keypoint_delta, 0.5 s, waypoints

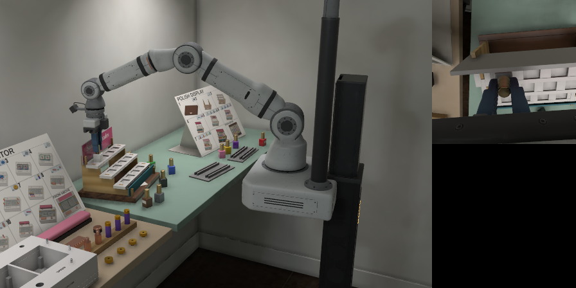R -436 625 1852, 1 100 0, 22 0 98, 17. Camera 807, 0 31 95, 100 -1 0

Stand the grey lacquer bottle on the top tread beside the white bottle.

R499501500498500483505500516
